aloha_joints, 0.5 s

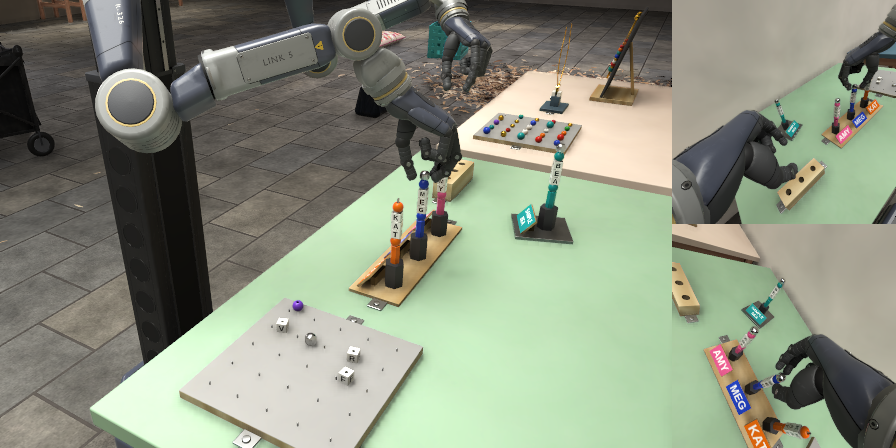R joints 25 37 -65 89 26 -67 12, 520 -18 147, 0 -1 -100, 85 53 0, 21, tips 15 29 124, 24 65 126, 7 65 125, -10 39 64, -22 39 57. L joints 68 24 -35 95 62 -92 -30, 451 302 205, 1 -41 -91, -93 33 -15, 18, tips 15 -23 124, 15 -71 126, 6 -43 74, -10 -40 66, -21 -39 59. Torso joints 704. Base. Camera 823 -792 487, -45 76 -47, 86 51 0
[1.179, 0.419, -0.614, 1.653, 1.082, -1.602, -0.531, 0.19, 0.015, -0.023, 0.124, 0.015, -0.071, 0.126, 0.006, -0.043, 0.074, -0.010, -0.040, 0.066, -0.021, -0.039, 0.059, 0.433, 0.651, -1.138, 1.547, 0.460, -1.177, 0.218, 0.22, 0.015, 0.029, 0.124, 0.024, 0.065, 0.126, 0.007, 0.065, 0.125, -0.010, 0.039, 0.064, -0.022, 0.039, 0.057, 0.704, 0.000, 0.000, 0.000]

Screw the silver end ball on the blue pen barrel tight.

[1.179, 0.419, -0.614, 1.653, 1.082, -1.603, -0.531, 0.19, 0.015, -0.023, 0.124, 0.015, -0.070, 0.125, 0.006, -0.043, 0.074, -0.010, -0.040, 0.066, -0.021, -0.039, 0.060, 0.378, 0.899, -1.104, 1.160, 1.304, -1.265, -0.997, 0.22, 0.015, 0.029, 0.124, 0.024, 0.065, 0.126, 0.007, 0.065, 0.125, -0.010, 0.040, 0.065, -0.021, 0.040, 0.059, 0.704, 0.000, 0.000, 0.000]
